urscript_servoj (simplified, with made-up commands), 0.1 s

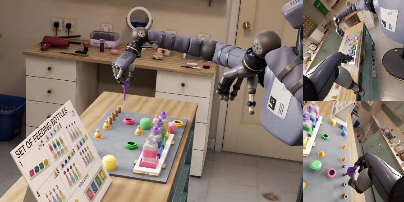R joints 75 79 -64 70 109 -73 -46, 525 -551 170, -1 -1 -100, 83 56 -1, 3, tips 18 33 106, 18 59 108, 6 44 68, -9 41 60, -21 40 54. L joints 95 64 -55 115 127 -90 -21, 370 200 342, 0 0 -100, -9 100 0, 96, tips 15 12 123, 21 -106 124, 4 -106 125, -13 -107 122, -28 -104 102. Torso joints 662. Camera 1022 1429 784, -29 -91 -32, -96 28 7
right: servoj([1.3086, 1.3772, -1.1236, 1.2171, 1.9038, -1.2752, -0.8107])
right: rq_move(246)
right: set_thumb([0.018, 0.033, 0.106])
right: set_index([0.018, 0.059, 0.108])
right: set_middle([0.006, 0.044, 0.068])
right: set_ring([-0.009, 0.041, 0.060])
right: set_little([-0.021, 0.040, 0.054])
left: servoj([1.6625, 1.1118, -0.9642, 2.0136, 2.2159, -1.5621, -0.3720])
left: rq_move(0)
left: set_thumb([0.015, 0.012, 0.123])
left: set_index([0.021, -0.106, 0.124])
left: set_middle([0.004, -0.106, 0.125])
left: set_ring([-0.013, -0.107, 0.122])
left: set_little([-0.028, -0.104, 0.102])
set_torso([0.662])

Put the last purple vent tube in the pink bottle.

right: servoj([1.3402, 1.4040, -1.1832, 1.4201, 1.8762, -1.1959, -0.6367])
right: rq_move(255)
right: set_thumb([0.017, 0.036, 0.105])
right: set_index([0.019, 0.054, 0.106])
right: set_middle([0.006, 0.044, 0.067])
right: set_ring([-0.010, 0.041, 0.060])
left: servoj([1.6621, 1.1127, -0.9638, 2.0148, 2.2156, -1.5611, -0.3723])
